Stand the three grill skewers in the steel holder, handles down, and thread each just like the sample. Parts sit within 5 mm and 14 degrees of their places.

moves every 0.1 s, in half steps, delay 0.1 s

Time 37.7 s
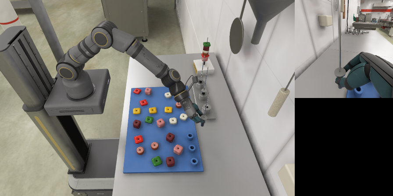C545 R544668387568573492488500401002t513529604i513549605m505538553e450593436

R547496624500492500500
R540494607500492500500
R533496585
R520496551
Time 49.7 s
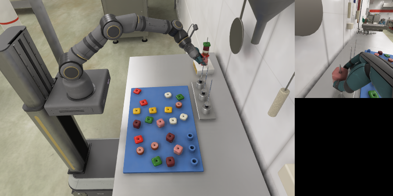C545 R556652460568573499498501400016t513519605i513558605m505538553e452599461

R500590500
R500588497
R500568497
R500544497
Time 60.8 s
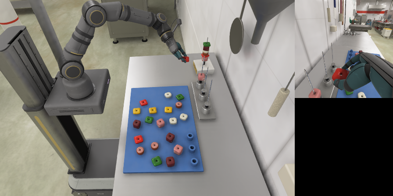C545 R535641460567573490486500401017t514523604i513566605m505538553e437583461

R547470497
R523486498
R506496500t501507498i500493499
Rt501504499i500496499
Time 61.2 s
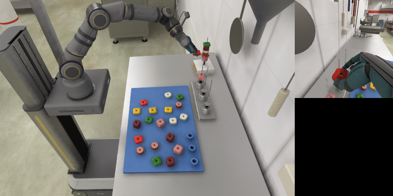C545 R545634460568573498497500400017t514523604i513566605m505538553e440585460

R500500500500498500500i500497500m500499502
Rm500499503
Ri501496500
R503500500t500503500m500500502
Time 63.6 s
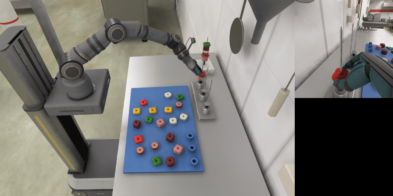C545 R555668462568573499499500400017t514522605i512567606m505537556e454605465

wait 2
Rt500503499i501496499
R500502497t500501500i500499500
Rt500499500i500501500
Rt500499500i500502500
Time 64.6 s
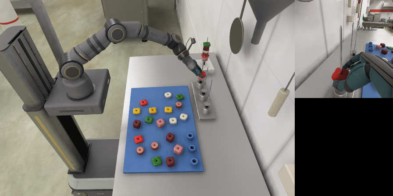C545 R556669462568573499499500400022t514519605i512570605m505537556e454605465

R472496500t499488500i500504500m500500504
R446494493i501500500m500500504
R421500473i500497500m500500503
R409510449500498500500i500497500
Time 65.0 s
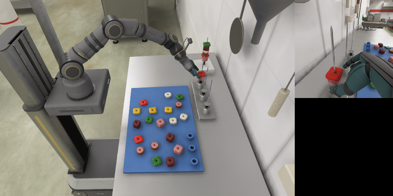C545 R550669461568573499499500400036t513507605i513575605m505537561e452601466

R407520424500498500500
R410528411500496500500m500500501
R414532404499494502500
R414534401499494502500
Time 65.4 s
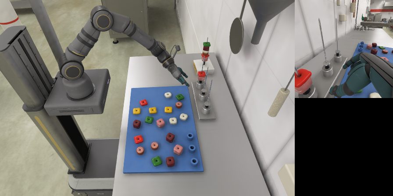C545 R534672449569572501501500400036t513506605i512572605m505537562e443589463

R414534401499492502500
R415534402502490501500
R426530417502488501500
R442524433502488501500
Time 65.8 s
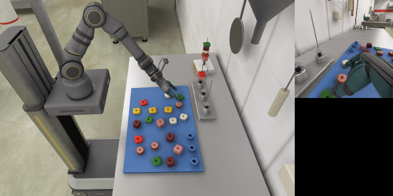C545 R519678432569573504507500400036t513506605i512572605m505537562e438583459

R465514460500490500500
R484506481
hold
hold
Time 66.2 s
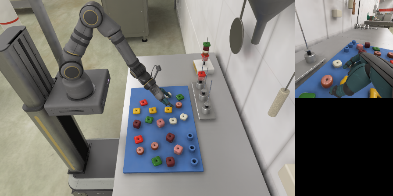C545 R513680425568573508512500401036t513506605i512572605m505537562e437581455

hold
R520510501t499504500i500496500
R537522503500500503500
R549534504t500504500i501496500
R547540506t500504500i500495500
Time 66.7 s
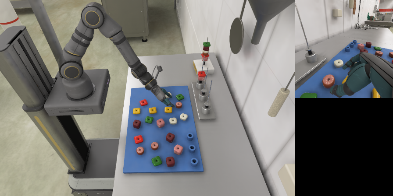C545 R516682426568573508512500401032t512509605i512570605m505537562e439583456

R536540504
R524536502t500501500i500498500
R513524500t501506499i501494499m500500499
Rt500499500i500499500m499500500
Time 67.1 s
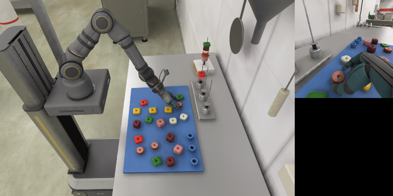C545 R523689426567574508512500401027t513512605i512565605m505537562e446590458

Rt500504499i500495499m500500499
Rt500499500i500502500m500500501
Ri500502500
Rt500502500i500499500
Rt500505500i500496500
hold
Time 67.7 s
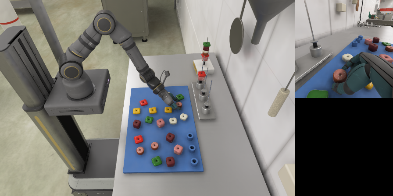C545 R523690427567573508512500401023t513514604i513564605m505537563e447591458

Rt500504500i500496500
Rt500501500i500499500
Rt500504499i500496499m500500498
R500494500t500507499i501493499m500500497
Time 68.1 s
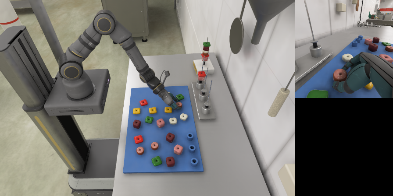C545 R523690427567573508512500401018t513518604i513560605m505537563e447591458

R502472501500502500500
R505442507t500507499i501493499m500500497
R518416525500506500500t500508499i500493499m500500497
R531402544500510500500i500492499
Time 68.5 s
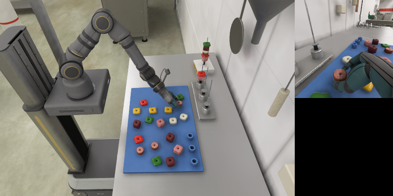C545 R524686427567573508511500401017t513519604i513559605m505537560e444588458

R542398562500512500500m500500497
R545400567500512500500i501492498
R545400567502510501500
R546400570502508501500m500500498
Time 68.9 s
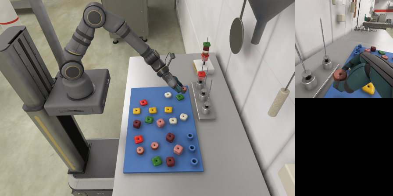C545 R530669436568573503505500400016t513519604i513559605m505537556e438583459

R546400570502508501500
R547400568500506500500
R547400568500504500500t501509498m500501498
R547402566500502500500
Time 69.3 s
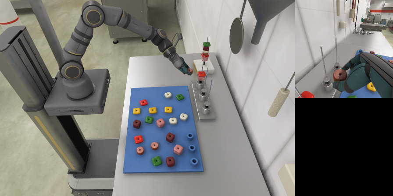C545 R538651449568574500500500400016t513519605i513558605m505537554e436582459

R540414558500502500500
R532432546
R519458527
hold
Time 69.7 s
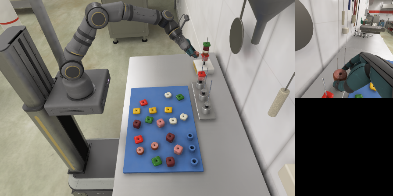C545 R545636459567574499498500400016t513520604i513558605m505538553e440585461

hold
hold
R521502497
R542506496
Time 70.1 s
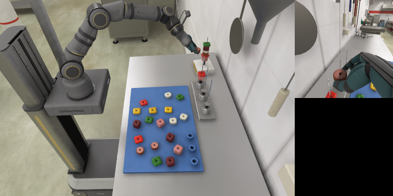C545 R546633461568574499498500400016t513520604i513558605m505538553e440586461

R556510495
R554514495
R534518497
R515520497
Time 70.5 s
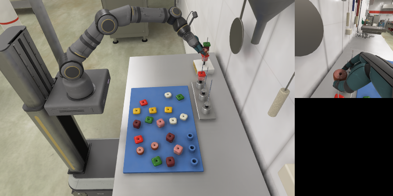C545 R555635461568574499498500400016t513520604i513558605m505538553e447593462

R504524498
R500532497
R500550500
R500568500e506516515
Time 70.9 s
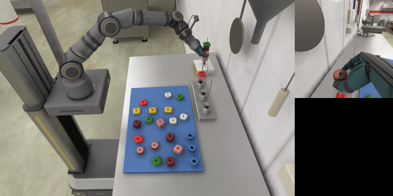C545 R556640460568574499498500400016t513520604i513558605m505538553e449596463

R498582499t499508499
R500586497
R500586497
R500584497
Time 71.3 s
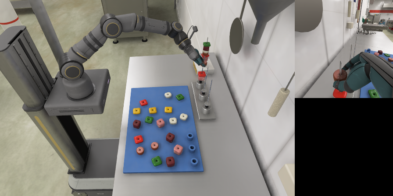C545 R556654461568574499498500400016t512519605i513558605m505538553e450599465

R498564499
R498542499
hold
R500508497
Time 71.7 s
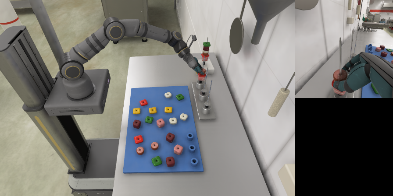C545 R556665461568574499499500400016t512519605i513558605m505538553e453603466

hold
hold
hold
Rt500504499i500496499
Rt499500500i500500501
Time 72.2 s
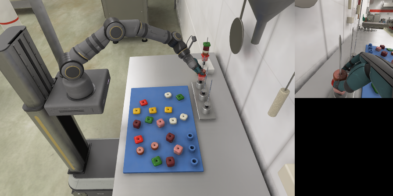C545 R556666461568573499499500400016t512519605i513558605m505538553e453604466

Rt500499500i500501500
Rt500498500i500502500
Rt500498500
Rt500497500i500503500
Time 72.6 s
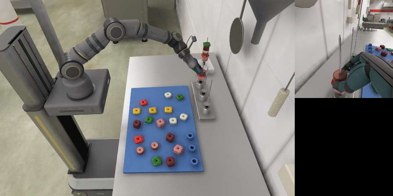C545 R556666461568574499499500400019t512517605i512560605m505538553e453604466

R498500499t500494500i500506500m500499503
R493500499t500495500i500505500m500500505
R470496498m500500505
R444494495500498500500m500500505
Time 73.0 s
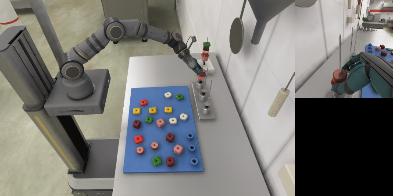C545 R555666461568574499499500400026t512513605i512566605m505537556e453603466

R415500486500488500500m500499504
R397514473498478499500m500499504
R387528460498470499500
R382538450500466500500
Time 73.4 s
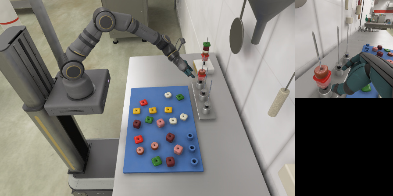C545 R541667458569573504507499400027t512512605i512566605m505536561e444592466

R381544446502466501500
R379546445502470501500
R379546445500474503500
R385544447500478503500
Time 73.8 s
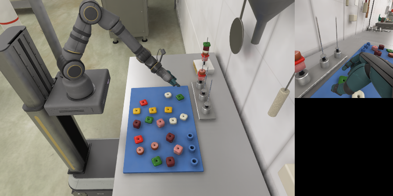C545 R520674450567572518527499404027t512512605i512566605m505536562e433581463

R401538456502482501500
R422530468502486501500
R453518481
hold
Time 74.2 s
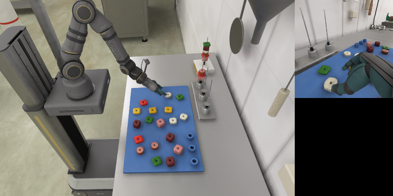C545 R503680442564573525537500407027t512512605i512566605m505536562e429577458

R495502496
hold
hold
R516512506500498500500
R534524513500496500500
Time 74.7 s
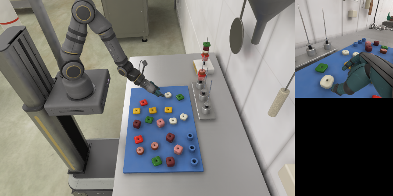C545 R502681442564573526537500407027t512512605i512566605m505536562e429577457

R545536517500494500500
R544540516500494500500
R532540511e540538524
R522536508e533532520
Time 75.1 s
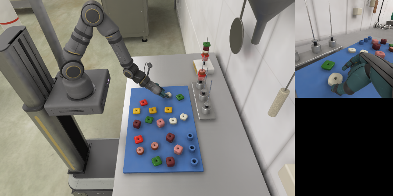C545 R509687445563573527540500408027t512512605i512566605m505536562e436582460

R512524505
hold
Rt500501499
hold
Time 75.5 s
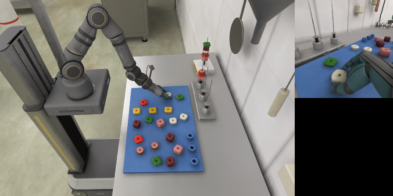C545 R511690446563573528541500409027t513511605i513566605m505536562e440586462

hold
Rt499505500i500495500
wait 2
Rt499504500i500495500
Rt499504500i500495500
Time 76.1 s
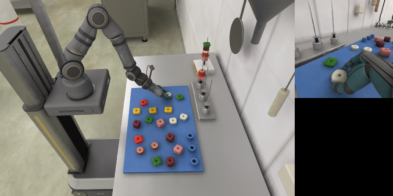C545 R511690446563573528540500409023t513514604i513564605m505536562e440586463

Rt499504500
Rt499505500i500495500
Ri500494500
Rt499505500
Rt499503499i500495499
Rt500507499i501492498m500500498
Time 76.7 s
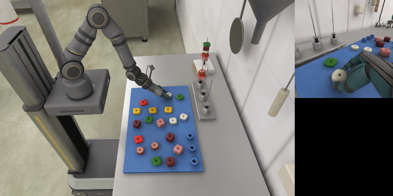C545 R511690445563573527540500408019t513517605i513561606m505536562e440586463

Rt500508498i501490497m500500497
R500488500t500509498i501490498
R500462500m500500497
R501432508500502500500t500508499i501493499m500500497
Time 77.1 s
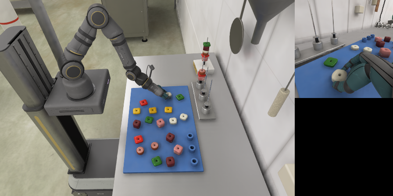C545 R511690446563573528541500409017t513518604i513559605m505536559e440586462

R502410523500504500500t500505499i500496499
R505408544500510500500t500504499m500500498
R508420562500514500500
R521428568500518500500
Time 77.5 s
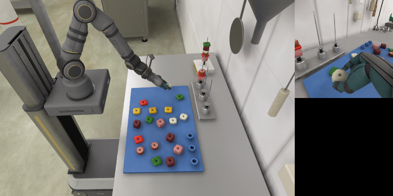C545 R512675450564573525537500407018t513518604i512560605m505537556e429578461

R542424559500522500500
R562416542502526501500
R573412525502526501500
R581412513500526503500
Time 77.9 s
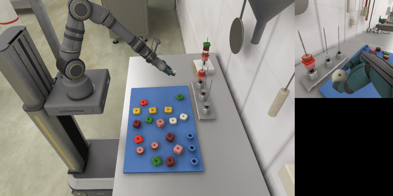C545 R519661460567573517524500403018t513518604i512560605m505537556e424576462

R584412506499526502500t500506499i501495499m500500501
R587412503500524500500t500507499i501494499
R587412500500524500500t500508499i501493499m500501499
R581418497501522498500i501492499
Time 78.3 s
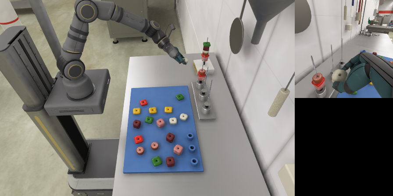C545 R534645461568573506509500400018t513518604i513560605m505537557e429579464

R568432497501518498500t501509499i501491499m500500498
R547452497501512498500m500500498
R525474498m500500498
hold
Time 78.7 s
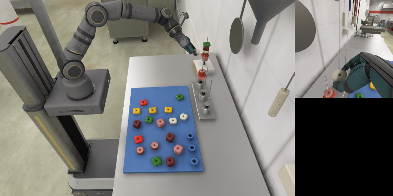C545 R545635461568573499499500400017t513518605i513559606m505537554e438585465

Rt500506499i501494499
Rt500504499i501496499m500500501
R500498497m500500502
Rm500500503
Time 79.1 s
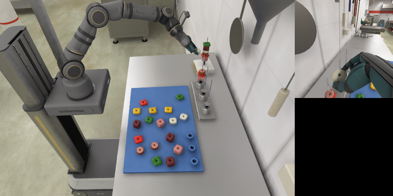C545 R545634461568573499498500400018t513518605i513560606m505537554e438586465

hold
R500498497
hold
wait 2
R519502496
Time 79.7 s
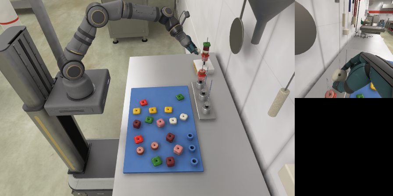C545 R545634461568573499498500400018t513518604i513560605m505537556e438586465

R541504495
R556510495
R554514495
R535516496t501506499i500495499
